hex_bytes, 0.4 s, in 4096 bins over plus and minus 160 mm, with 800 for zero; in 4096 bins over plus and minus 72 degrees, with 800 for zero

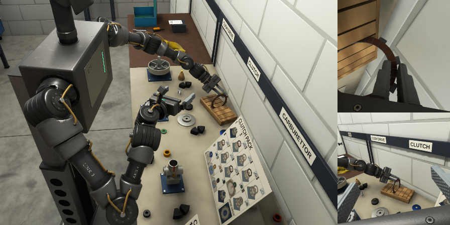R 57 667 889, 55 7 83, 83 -14 -54, 110. L 345 997 1322, 76 52 -38, 64 -71 30, 11. Base. Camera 1105, 2 65 76, 100 -3 0

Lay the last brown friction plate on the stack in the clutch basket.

800800800800800800000681A1F64F8047FA811F0F800800800
